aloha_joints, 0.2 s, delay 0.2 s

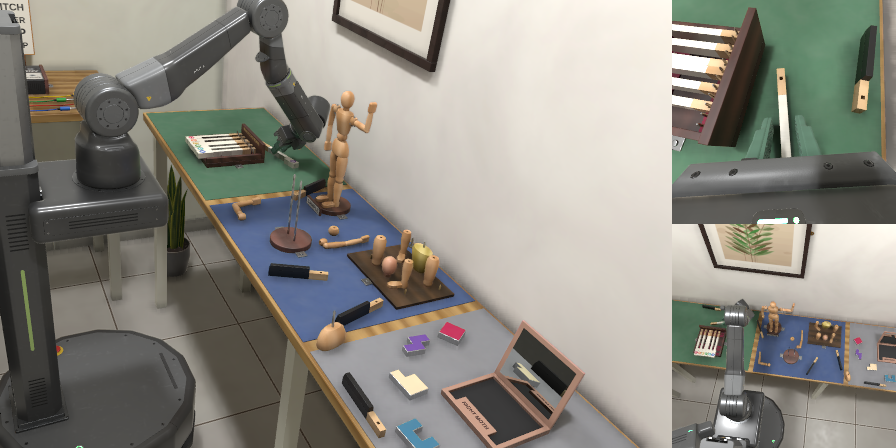R joints -4 68 74 -131 -57 -134, 623 222 28, -15 62 -77, 97 24 0, 28. Torso joints 521. Base. Camera -211 -1418 799, 48 73 -48, 86 -49 13
[-0.065, 1.188, 1.295, -2.293, -1.003, -2.347, 0.25, 0.521, 0.000, 0.000, 0.000]

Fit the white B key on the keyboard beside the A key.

[-0.066, 1.187, 1.294, -2.294, -1.003, -2.346, 0.00, 0.521, 0.000, 0.000, 0.000]
